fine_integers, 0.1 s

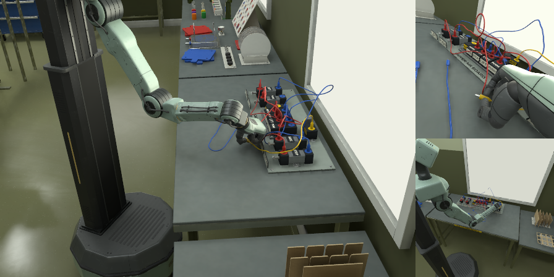R 638 82 18, -25 20 -95, 62 79 0, 0, tips 22 43 128, 25 68 131, 8 52 81, -13 49 71. Base. Camera 1142 -1300 906, -38 77 -51, 91 42 -4
63791,8162,1770,-9239,-26749,-1560,0,2246,4268,12841,2469,6764,13066,831,5225,8051,-1322,4855,7066,0,0,0

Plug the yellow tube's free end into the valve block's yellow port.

64644,7465,2759,-9230,-26728,-1541,43,2286,4539,12720,2506,6418,12921,831,5324,7916,-1319,4965,7015,-10,0,-6
